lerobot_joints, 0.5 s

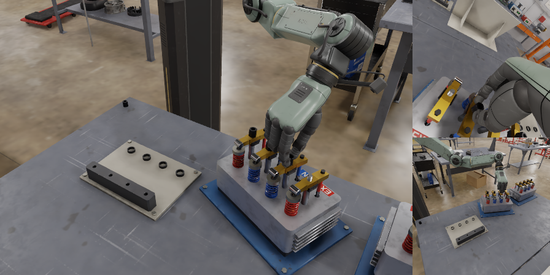R joints 10 50 51 -38 -91 72, 775 -241 197, -1 -3 -100, 7 -100 3, 3, tips 16 40 148, 25 70 150, 8 54 84, -13 51 74. Torso joints 758. Base. Camera 1205 -687 703, -69 39 -61, 50 87 -1
{"j1.pos": 9.5, "j2.pos": 50.1, "j3.pos": 51.5, "j4.pos": -37.8, "j5.pos": -91.0, "j6.pos": 72.0, "grip.pos": 2, "thumb_x.pos": 15.7, "thumb_y.pos": 40.1, "thumb_z.pos": 148.5, "index_x.pos": 24.8, "index_y.pos": 70.0, "index_z.pos": 150.4, "middle_x.pos": 8.2, "middle_y.pos": 53.6, "middle_z.pos": 84.0, "ring_x.pos": -13.5, "ring_y.pos": 50.6, "ring_z.pos": 74.4, "t1.pos": 757.9, "forward.pos": 0.0, "left.pos": 0.0, "turn_left.pos": 0.0}

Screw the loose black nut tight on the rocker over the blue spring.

{"j1.pos": 9.5, "j2.pos": 50.1, "j3.pos": 51.5, "j4.pos": -37.8, "j5.pos": -91.0, "j6.pos": 72.0, "grip.pos": 9, "thumb_x.pos": 19.4, "thumb_y.pos": 34.3, "thumb_z.pos": 148.2, "index_x.pos": 22.5, "index_y.pos": 75.5, "index_z.pos": 150.6, "middle_x.pos": 8.2, "middle_y.pos": 53.5, "middle_z.pos": 83.1, "ring_x.pos": -13.4, "ring_y.pos": 50.6, "ring_z.pos": 74.6, "t1.pos": 757.9, "forward.pos": 0.0, "left.pos": 0.0, "turn_left.pos": 0.0}
